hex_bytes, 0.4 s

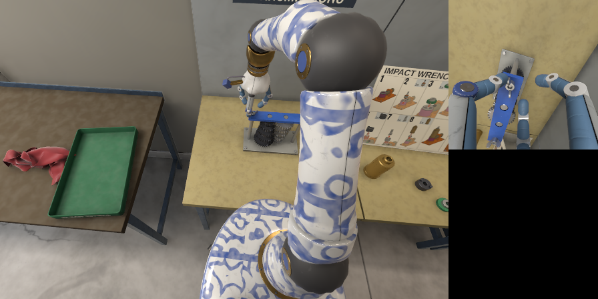R 95 576 515, 0 100 -1, 31 1 95, 46, tips 0 -35 147, 26 14 146, -25 15 146. Base. Camera 1454, 0 86 51, 100 0 0

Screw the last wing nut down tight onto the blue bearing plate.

8218938057F2804905B2E8008287FC800800800800800800800800800
